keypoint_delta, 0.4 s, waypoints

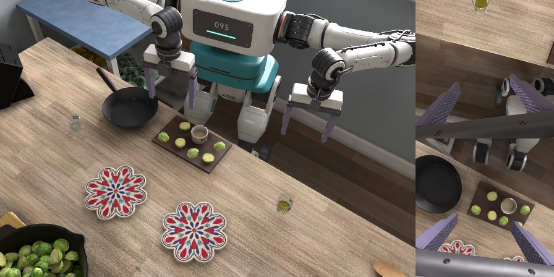R -85 792 800, 0 100 0, 95 0 -32, 115. L 308 842 716, 0 100 0, -97 0 23, 107. Base. Camera 978, 2 77 63, 100 -3 0

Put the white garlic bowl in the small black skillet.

R568572493540499468457500528 L543508495556500471446499527 B500500500
